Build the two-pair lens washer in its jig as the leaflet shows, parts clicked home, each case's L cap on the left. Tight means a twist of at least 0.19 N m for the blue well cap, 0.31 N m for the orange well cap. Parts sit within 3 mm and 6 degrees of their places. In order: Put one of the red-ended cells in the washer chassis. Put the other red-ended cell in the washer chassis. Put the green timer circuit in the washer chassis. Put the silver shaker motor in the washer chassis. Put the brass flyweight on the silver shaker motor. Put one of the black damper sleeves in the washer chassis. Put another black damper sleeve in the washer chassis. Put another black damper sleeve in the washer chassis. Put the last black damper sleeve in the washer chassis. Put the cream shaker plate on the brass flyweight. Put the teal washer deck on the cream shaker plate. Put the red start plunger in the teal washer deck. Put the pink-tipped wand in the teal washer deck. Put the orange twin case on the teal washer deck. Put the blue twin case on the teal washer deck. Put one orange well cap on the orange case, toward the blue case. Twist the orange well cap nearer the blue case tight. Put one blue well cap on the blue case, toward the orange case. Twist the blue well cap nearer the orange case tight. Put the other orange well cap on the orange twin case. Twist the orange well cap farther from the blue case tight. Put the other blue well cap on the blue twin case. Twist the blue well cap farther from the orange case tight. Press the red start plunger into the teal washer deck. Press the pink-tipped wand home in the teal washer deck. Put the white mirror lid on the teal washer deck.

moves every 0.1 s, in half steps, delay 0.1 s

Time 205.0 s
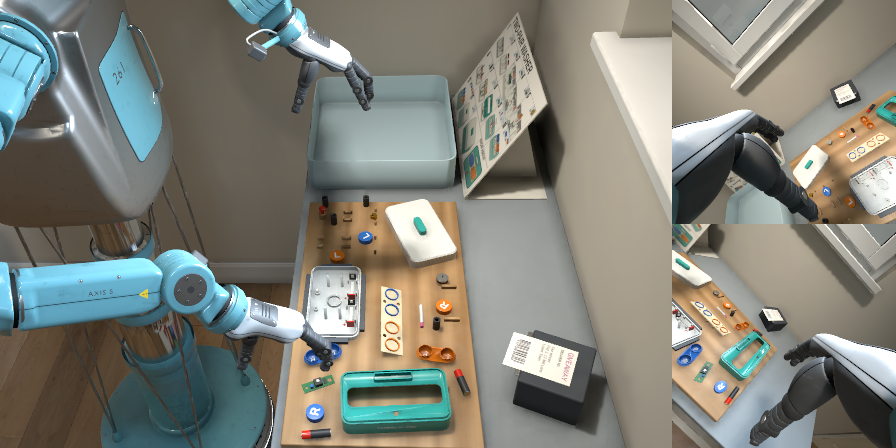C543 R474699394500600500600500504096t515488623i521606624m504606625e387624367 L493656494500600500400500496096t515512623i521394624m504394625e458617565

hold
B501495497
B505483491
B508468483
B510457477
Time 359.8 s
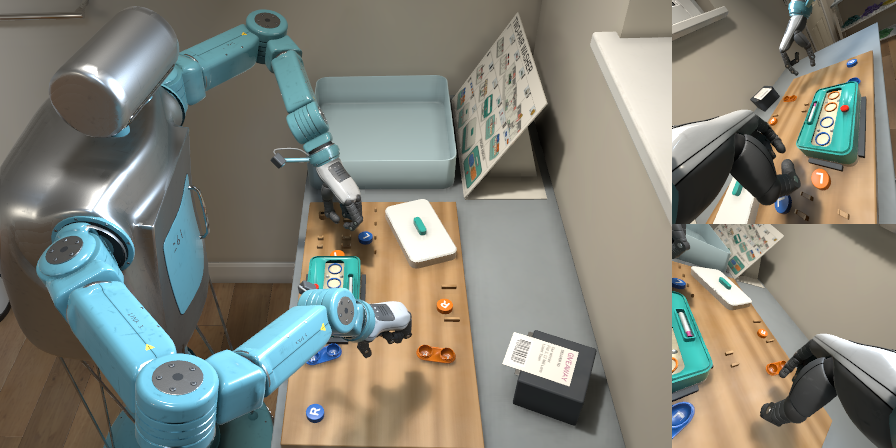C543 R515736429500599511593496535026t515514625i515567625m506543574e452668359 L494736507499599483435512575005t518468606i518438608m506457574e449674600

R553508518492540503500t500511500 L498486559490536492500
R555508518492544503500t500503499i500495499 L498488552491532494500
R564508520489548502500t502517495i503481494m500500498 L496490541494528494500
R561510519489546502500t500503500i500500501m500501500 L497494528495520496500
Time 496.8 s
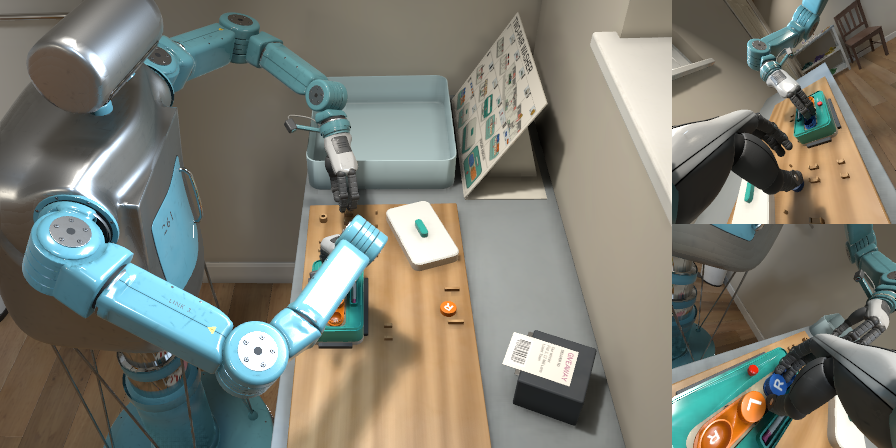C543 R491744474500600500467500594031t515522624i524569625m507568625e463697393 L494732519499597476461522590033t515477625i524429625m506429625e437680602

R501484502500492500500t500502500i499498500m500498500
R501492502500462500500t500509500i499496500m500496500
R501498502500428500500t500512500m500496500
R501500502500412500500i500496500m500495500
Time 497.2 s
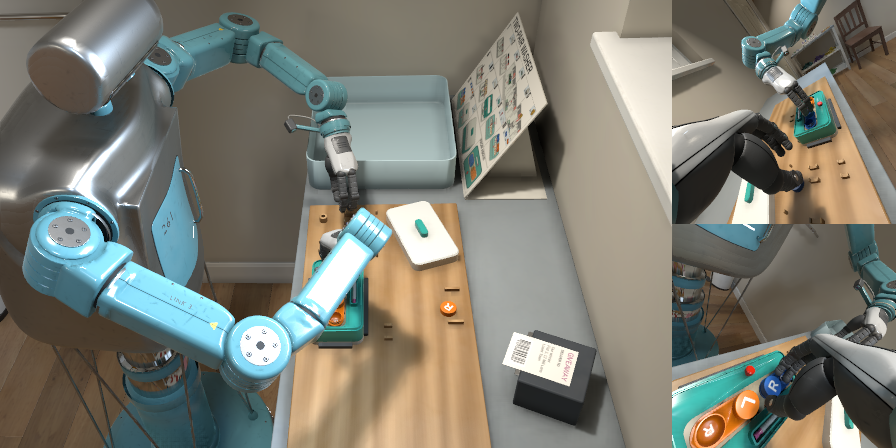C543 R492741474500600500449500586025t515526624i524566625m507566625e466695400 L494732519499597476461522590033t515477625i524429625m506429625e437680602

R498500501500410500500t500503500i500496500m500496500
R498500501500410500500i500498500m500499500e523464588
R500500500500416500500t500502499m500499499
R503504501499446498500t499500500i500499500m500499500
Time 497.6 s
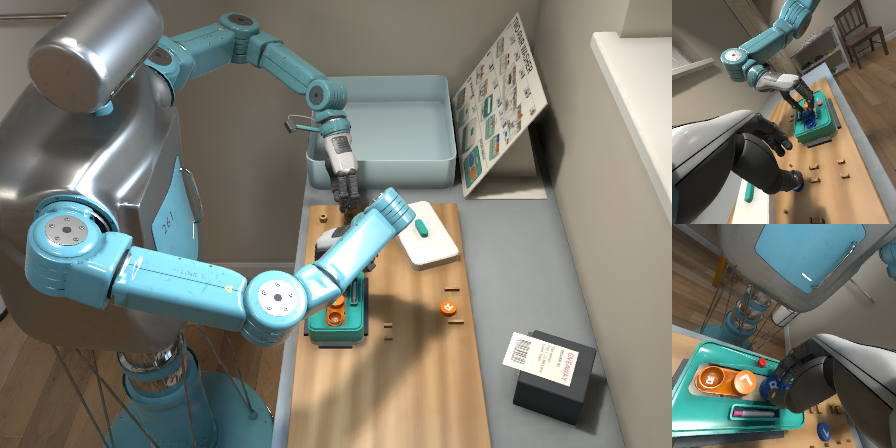C543 R491741474499600500407499536016t516531624i524563625m507562625e471688418 L494732519499597476461522590033t515477625i524429625m506429625e437680602

R500510500t500502500
R500514500t500506498i499496499m499496499
R500516500500508500500t501513496i499493498m499493497
R502518499500546500500t501512496
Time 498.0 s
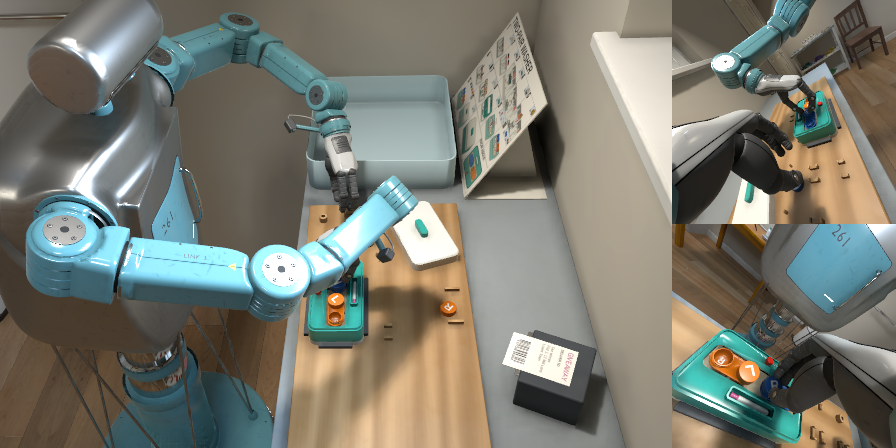C543 R491742474500600500402500521010t515535623i523561625m506559624e470688421 L494732519499597476461522590033t515477625i524429625m506429625e437680602

R502520499499586498500t501507498i500496499m500498499
R501520497500604500500t501502500i500500501m500503502e477540393
R499520498500610500500e469536393
R499520498500610500500i500501501
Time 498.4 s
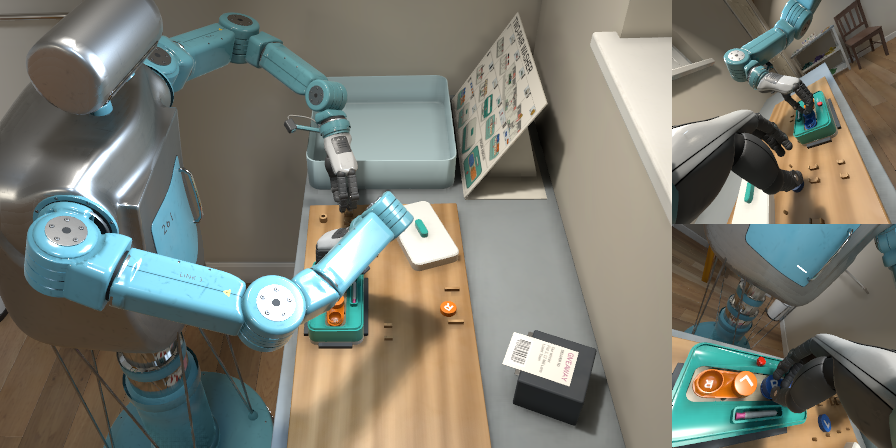C543 R492742474500600500431500572007t514535623i524558624m506557624e467694402 L494732519499597476461522589033t515477625i524429625m506429625e437680602

R501520497500610500500
R501520497500608500500t502505499i500502501
R499520498500606500500t501504499e457532447
R499518498501606502500t501503499i500503501e455550472
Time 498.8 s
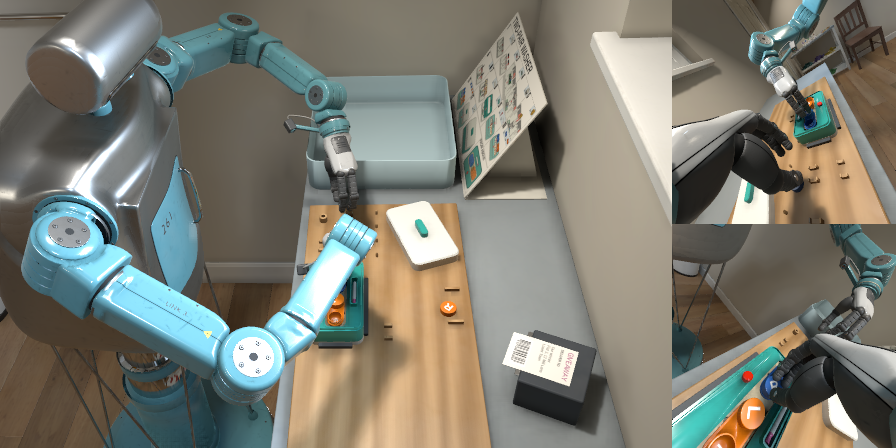C543 R491742474500600499502501600008t514534624i523556624m506557624e459699386 L494732519499597475461522589033t515477625i524429625m506429625e437680602

R498518497501608502500t501502499i500504501e459560496
R499518498500610500500t502501500m501503501e466560521
R499518498498610501500t502503500m501502501
R499518498501610502500t502507498i500502501m500501500
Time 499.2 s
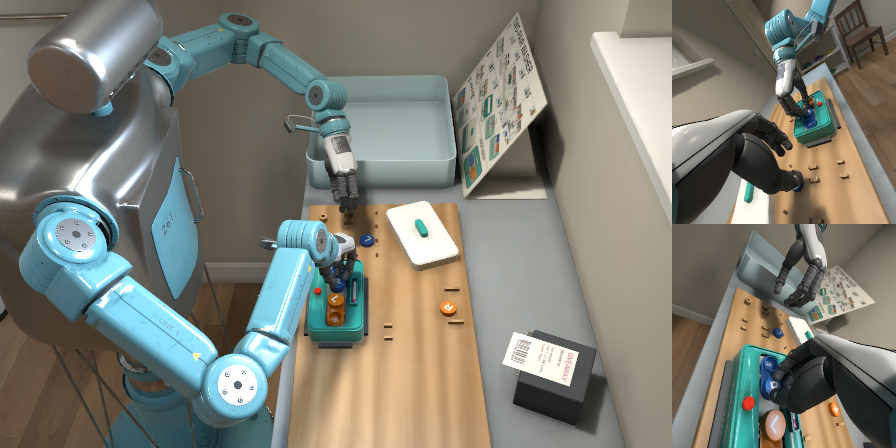C543 R491743474500600500572500569008t514533624i523556623m506557623e453710390 L494732519499597476461522590033t515477625i524429625m506429625e437680602

R500516500501604502500t502509498i500501501m500499500e493540572
R500510500500560500500t502507498i500502501m500501500e502516542
R500502500500510500500t502502500i501505502m500504502e503498505
R500496500500490500500t502498500i501507502m500506502
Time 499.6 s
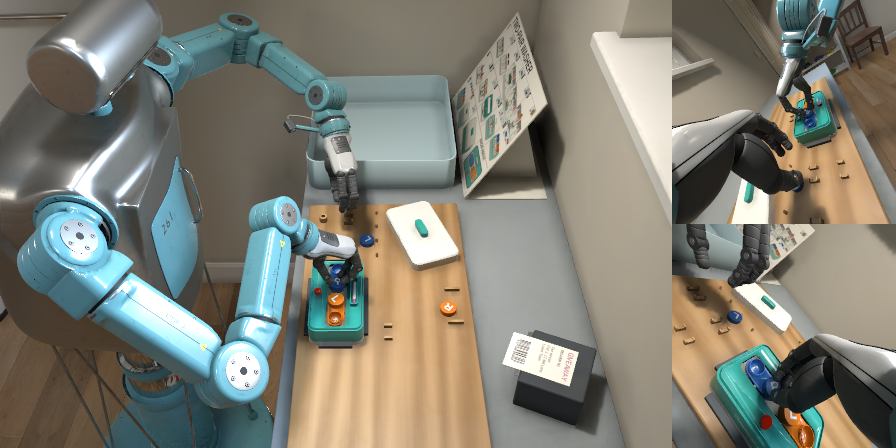C543 R491742474500600500598500521008t513533624i523556623m506557623e453714399 L494732519499597476461522590033t515477625i524429625m506429625e437680602

R500492500500486500500t502499501i501504502m500503502
R500492500500456500500i501502502
R500496500501420502500
R501498497503402501500i500499500
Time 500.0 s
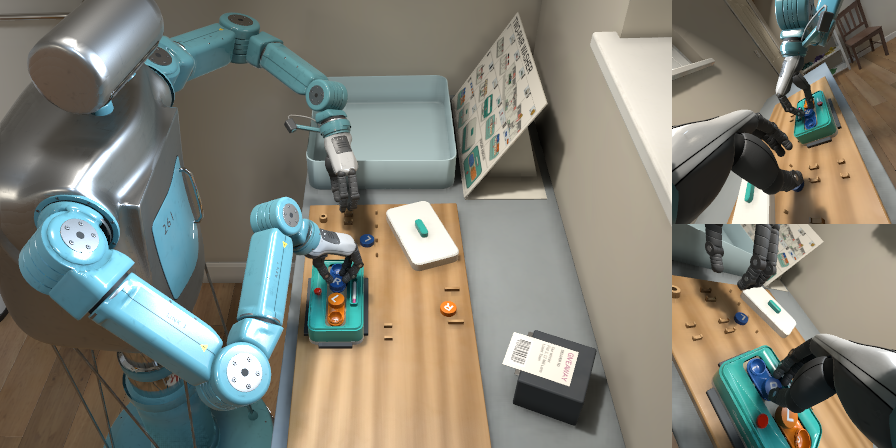C543 R491741474500600499589501545014t515532625i524561626m506561625e454710392 L494732519499597475461522589033t515477625i524429625m506429625e437680602

R502498499503398501500
R500498500503398501500
R501498502503398501500
R503498501503398501500i500501500
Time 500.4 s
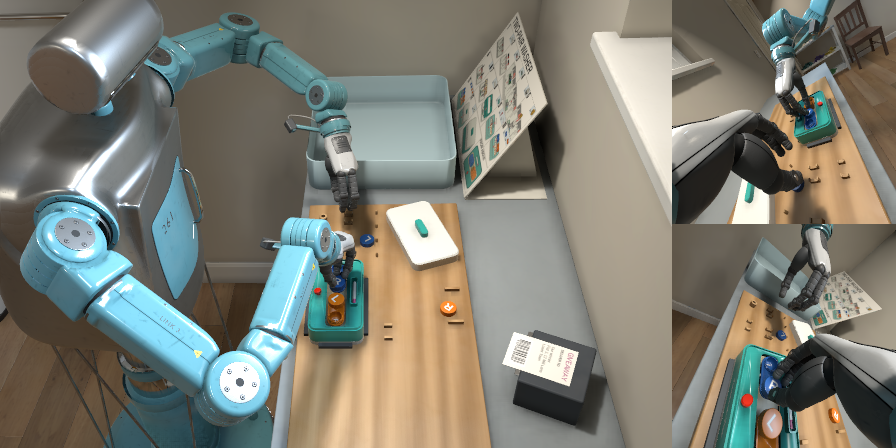C543 R491741474500600499535501594013t515533625i524560626m506561625e458700385 L494732519499597476461522589033t515477625i524429625m506429625e437680602

R503498501503398501500
R502500499501396502500
R500500500500396500500
R499498503502396499500
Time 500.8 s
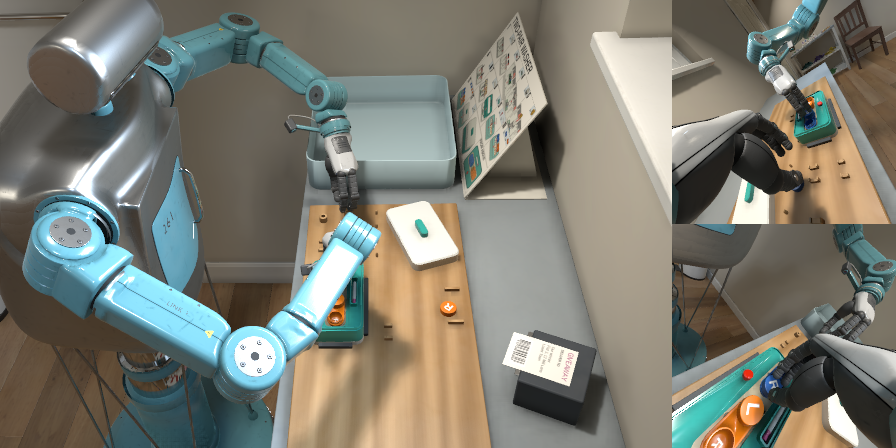C543 R492741473500600500460500592013t515533625i524561626m506561625e465695397 L494732519499597476461522590033t515477625i524429625m506429625e437680602

R499500503500398500500
R501500502500398500500
R501500502500402500500
R500506500500436500500
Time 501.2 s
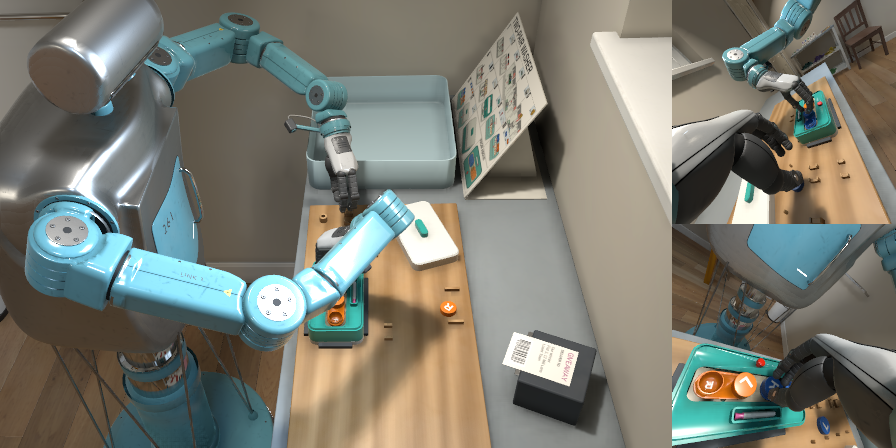C543 R491741474499600501408499539013t515533625i524561626m506561625e470689418 L494732519499597476461522590033t515477625i524429625m506429625e437680602

R502510499499476498500
R501516497
R502518499499504498500
R502520499499540498500
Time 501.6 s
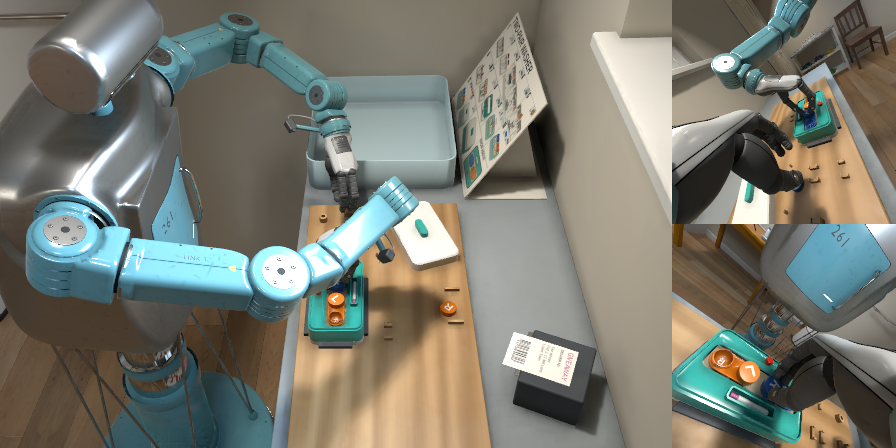C543 R491742474499600501402499521013t515533625i524560625m506560625e470689421 L494732519499597476461522590033t515477625i524429625m506429625e437680602

R503520498499582498500e489530416
R502520496499604498500e479536394
R502522496497610499500m501502501e469538393
R502520496497612499500
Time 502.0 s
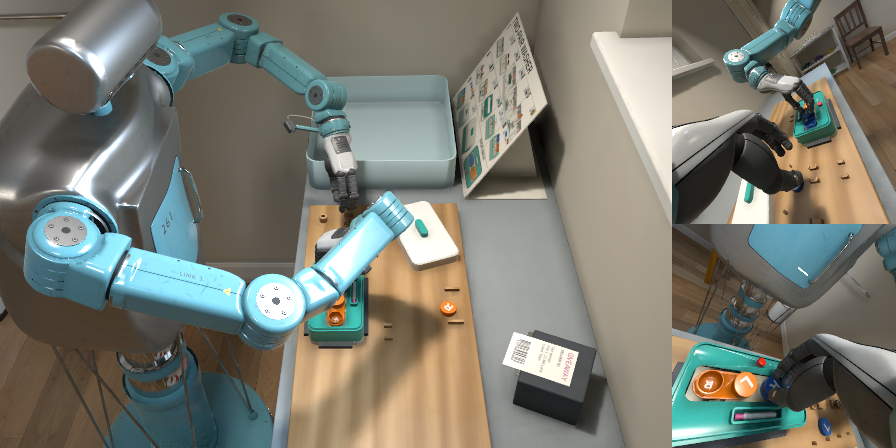C543 R491742474500600500429500571012t515532625i524560625m506560625e467694402 L494732519499597476461522589033t515477625i524429625m506429625e437680602

R502520496499610498500t500501499
R502520496499608498500i500502501m500503501
R501520494500606500500e458530444
R499520496500606500500e453550469
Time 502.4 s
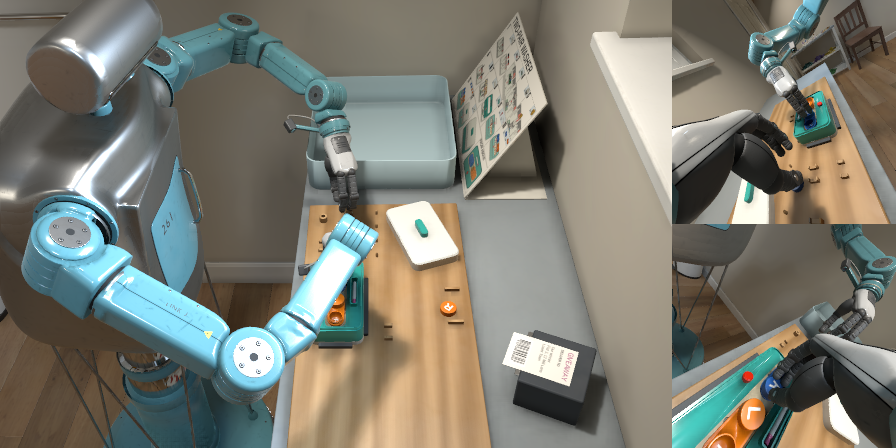C543 R491742474500600500501500600012t515533624i524559625m507560625e459699387 L494732519499597475461522589033t515477625i524429625m506429625e437680602

R499520496498608501500i500503501m500503501e456560496
R499520496498610501500t500501500i500504502m500504502
R501520497498608501500t500500501
R501518497498576501500t501504499i500501500m500499500
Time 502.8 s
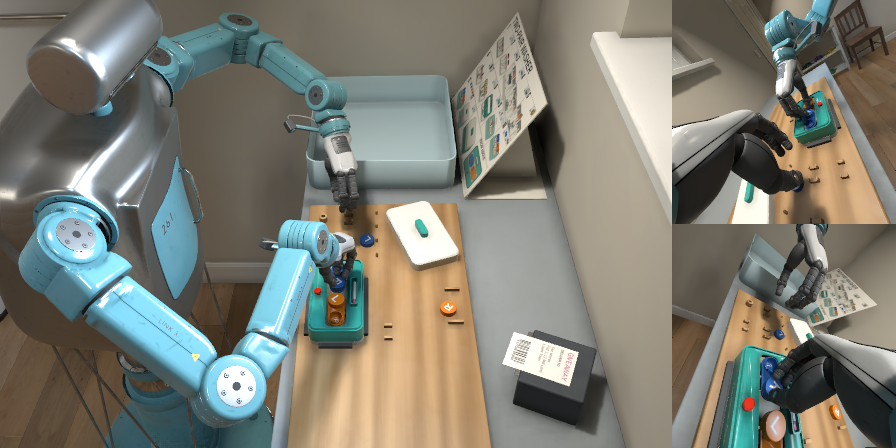C543 R491742474500600501571499571012t515532624i523559625m506560625e452711390 L494732519499597476461522589033t515477625i524429625m506429625e437680602

R499518496498534501500t501509498i500499500m500497499
Rt501508498
R499518496t501507498m500498500
R499518496498504501500t501504498i500501500m500501500
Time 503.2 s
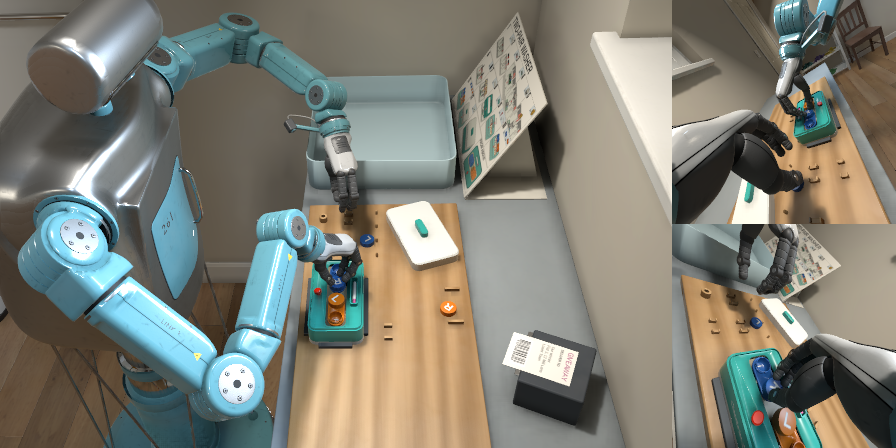C543 R491742474501600501585499552011t515533624i524558625m506558624e451713392 L494732519499597476461522590033t515477625i524429625m506429625e437680602

R499520496497536502500t501503499m500502501
R501518497498574504500
R499512496499558503500t501502500i500502501m500502501
R498504497498512501500t501500500i500504501m500504501
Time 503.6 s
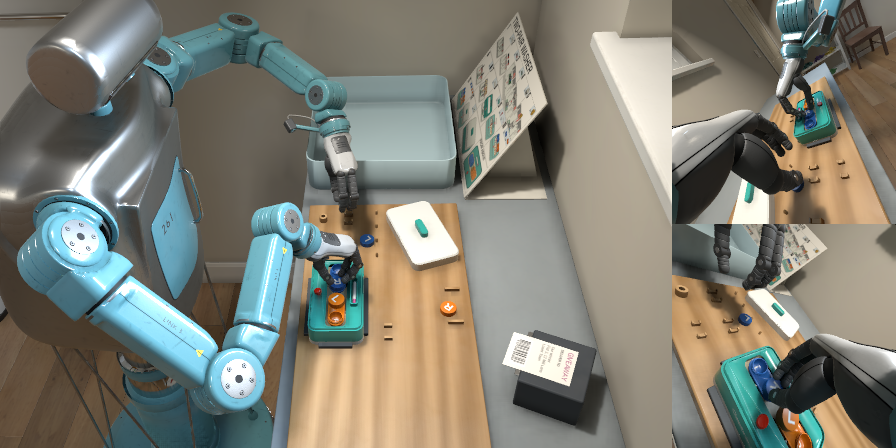C543 R491743474500600501597500523011t514532624i524558624m506558624e450717400 L494732519499597476461522589033t515477625i524429625m506429625e437680602

R498498497498490501500t501497500i500507501m500506501
R501492497500488500500t500498500i500504501m500504501
R502492499500462500500t500493500i500509501m500509500
R500494500501426502500t500492500i500508500m500508500e511464440
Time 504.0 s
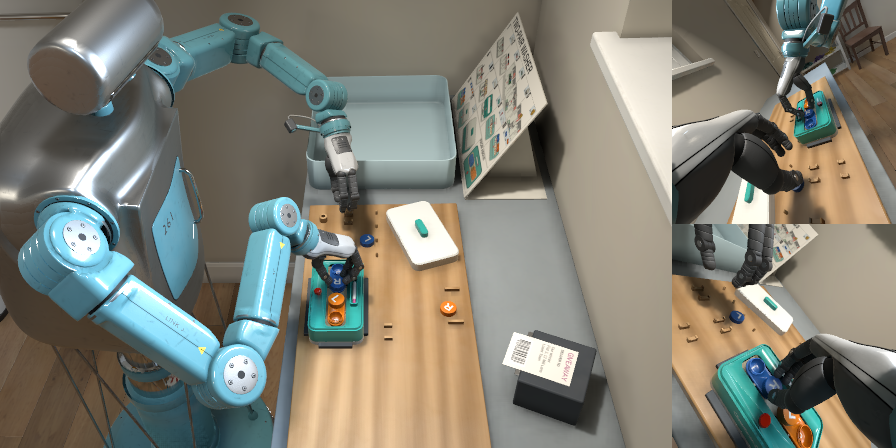C543 R491742474500600500595500530018t515530624i524564625m506564625e451715397 L494732519499597476461522590033t515477625i524429625m506429625e437680602

R502498499501406502500i500506500
R502500499503402501500
R500500500503400501500
R502498499503400501500
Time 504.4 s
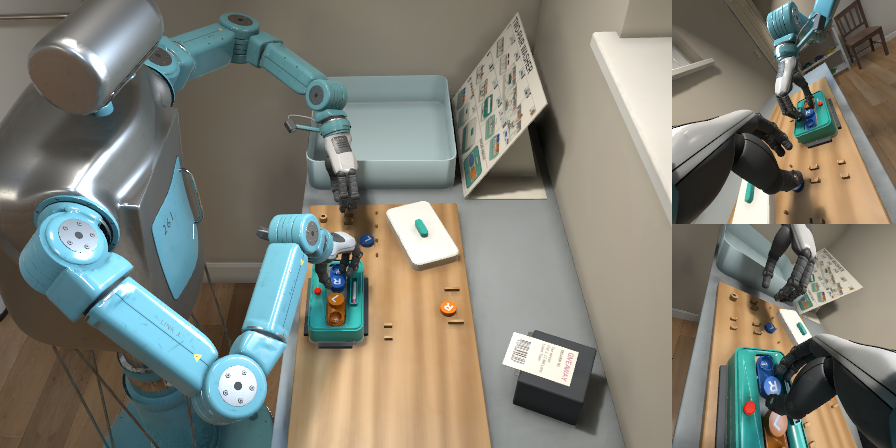C543 R491742474499600499555501583033t515523624i524571625m506571625e455705386 L494732519499597476461522589033t515477625i524429625m506429625e437680602

R502498499503402501500
R503500501503402501500
R501500502500400500500
R501498502500400500500
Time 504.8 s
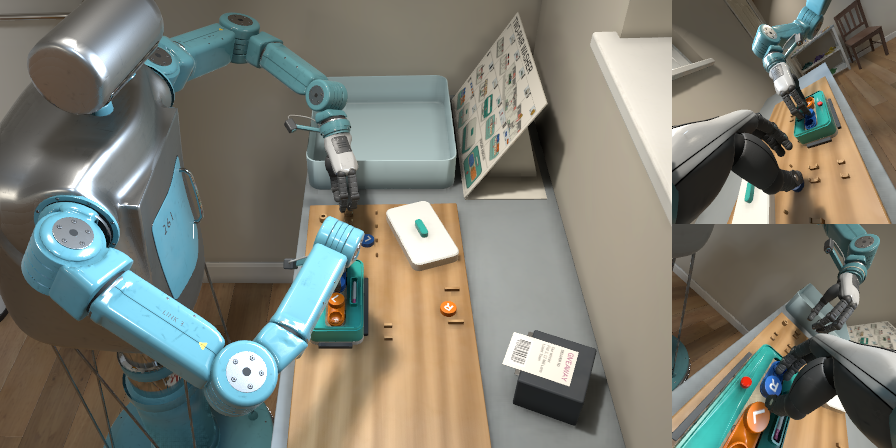C543 R492741473500600500485500599033t515523624i524571625m506571625e462698392 L494732519499597476461522590033t515477625i524429625m506429625e437680602

R501498502501400502500
R499500503503402501500
R498508501502434499500
R500518500499474498500
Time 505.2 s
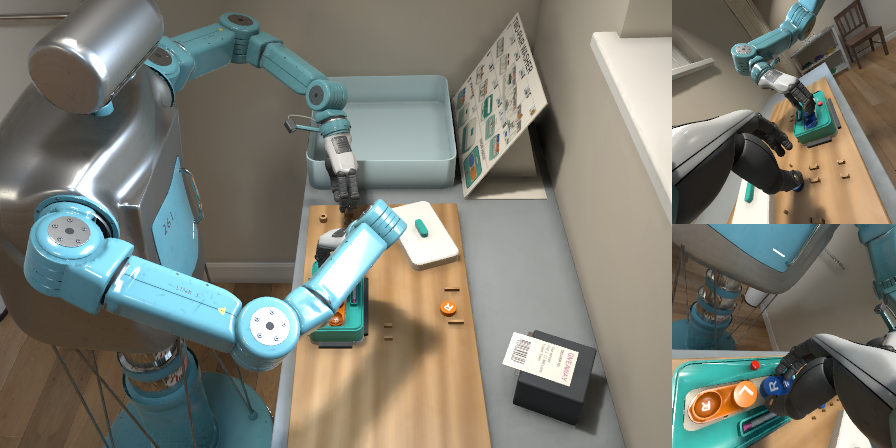C543 R491741474499600501424499566033t515523624i524571625m506571625e468694408 L494732519499597476461522590033t515477625i524429625m506429625e437680602

R501520497
R501518497
R500520500t500500501
hold
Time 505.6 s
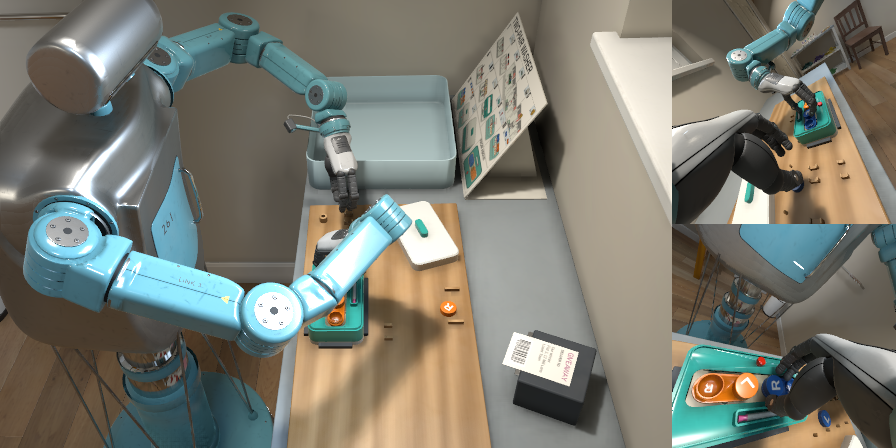C543 R492743474501600500421500561033t515523624i524571625m506571625e468694409 L494732519499597476461522590033t515477625i524429625m506429625e437680602

R499518498499500503500
R501520497
Rt500499501
hold
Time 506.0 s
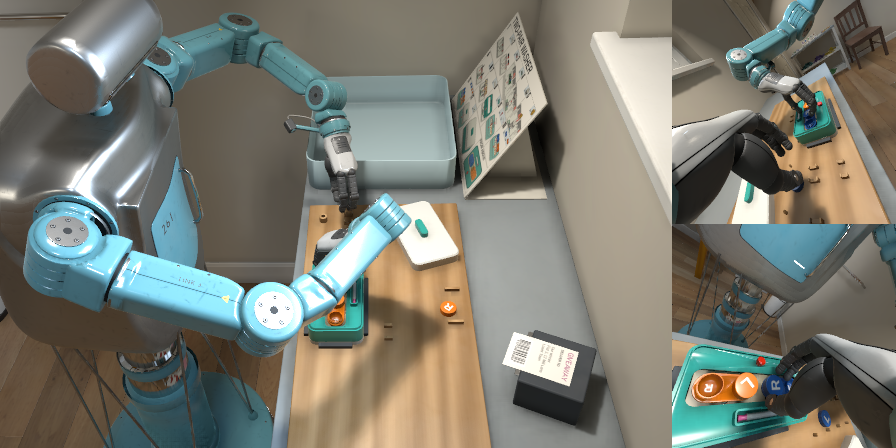C543 R492743474501600500421501561032t515524624i524571625m506571625e468694409 L494732519499597476461522590033t515477625i524429625m506429625e437680602

hold
R500508500t500497501i500502500m500501500
R500498500
R502498499t500496500
hold
R500506500t500500499
